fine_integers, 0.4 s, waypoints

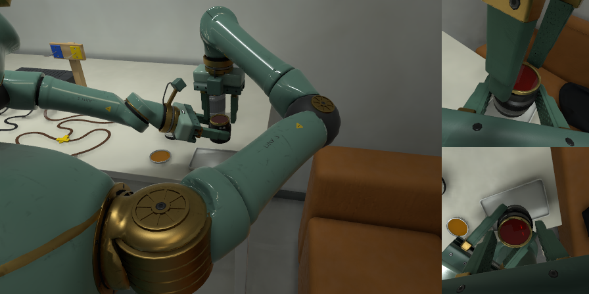R 591 -271 927, 0 0 -100, -21 -98 0, 57. L 590 -270 890, 32 -87 -38, -94 -35 1, 56. Camera -94 -321 1319, 81 6 -58, 6 -100 -1
59076,-27117,92699,31235,-3357,72,5727,59012,-27047,89028,17965,-12428,11978,5611

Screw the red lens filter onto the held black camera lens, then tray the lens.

59070,-27109,92717,31220,-3463,54,4327,59007,-27035,89078,17965,-12400,12010,4900
